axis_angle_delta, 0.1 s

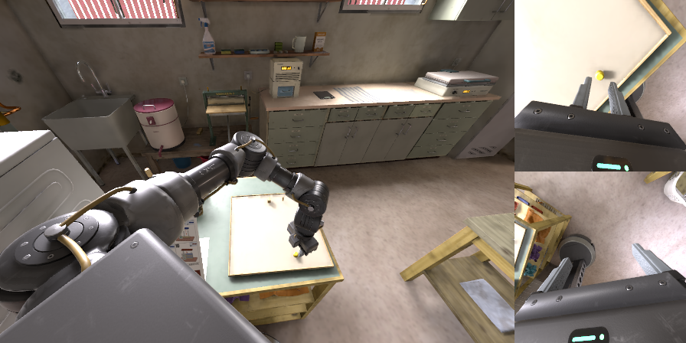R 450 -468 1203, 0 0 -100, 0 -100 0, 110. L 467 101 866, 0 0 -100, -46 -89 0, 31. Base. Head 35 41. Camera 119 48 1543, 61 43 -66, 57 -82 0

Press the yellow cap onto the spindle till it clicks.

right position: 0.0 0.0 0.0
left position: 0.0 0.1 -2.0; rotation: 0.14 0.18 0.97 0.5
base: 0.0 0.0 0.0
